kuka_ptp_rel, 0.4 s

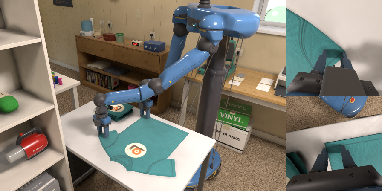R joints -47 22 87 0 -109 4, 410 133 20, 0 0 -100, -68 73 0, 38. L joints 6 48 41 0 -89 37, 689 280 21, 0 0 -100, 68 -74 0, 42. Torso joints 636. Base. Camera 673 1328 823, -18 -86 -47, -98 19 2

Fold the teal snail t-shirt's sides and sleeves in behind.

R: PTP_REL {A1 0.11, A2 -0.04, A3 -2.67, A4 -0.10, A5 2.15, A6 -0.14}
L: PTP_REL {A1 0.12, A2 2.24, A3 -7.40, A4 0.05, A5 4.99, A6 -0.13}
